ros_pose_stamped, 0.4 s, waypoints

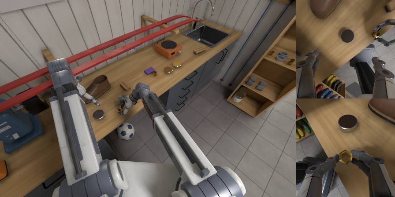R 487 215 53, -15 62 -77, 98 22 -1, 25, tips 0 -21 145, 12 21 147, -12 21 147. L 424 377 214, 0 0 -100, 0 -100 0, 126, tips 0 75 145, 12 -74 147, -12 -74 147. Camera 36 5 791, 61 3 -79, 5 -100 0
right_pose: {position: {x: 0.4866, y: 0.2150, z: 0.0535}, orientation: {x: -0.590, y: -0.733, z: -0.208, w: 0.269}}
right_gripper: {position: 0.0245}
right_thumb: {thumb_x: 0.0000, thumb_y: -0.0209, thumb_z: 0.1453}
right_index: {index_x: 0.0115, index_y: 0.0208, index_z: 0.1466}
right_middle: {middle_x: -0.0115, middle_y: 0.0207, middle_z: 0.1466}
left_pose: {position: {x: 0.4236, y: 0.3770, z: 0.2145}, orientation: {x: 1.000, y: 0.000, z: -0.001, w: 0.000}}
left_gripper: {position: 0.1261}
left_thumb: {thumb_x: 0.0000, thumb_y: 0.0752, thumb_z: 0.1454}
left_index: {index_x: 0.0115, index_y: -0.0741, index_z: 0.1465}
left_middle: {middle_x: -0.0115, middle_y: -0.0741, middle_z: 0.1465}

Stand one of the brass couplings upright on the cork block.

right_pose: {position: {x: 0.6359, y: 0.2257, z: 0.0751}, orientation: {x: -0.745, y: -0.575, z: -0.267, w: 0.208}}
right_gripper: {position: 0.0101}
right_thumb: {thumb_x: 0.0000, thumb_y: -0.0098, thumb_z: 0.1413}
right_index: {index_x: 0.0115, index_y: 0.0118, index_z: 0.1438}
right_middle: {middle_x: -0.0115, middle_y: 0.0117, middle_z: 0.1438}
left_pose: {position: {x: 0.4237, y: 0.3768, z: 0.2145}, orientation: {x: 1.000, y: 0.000, z: 0.000, w: 0.000}}
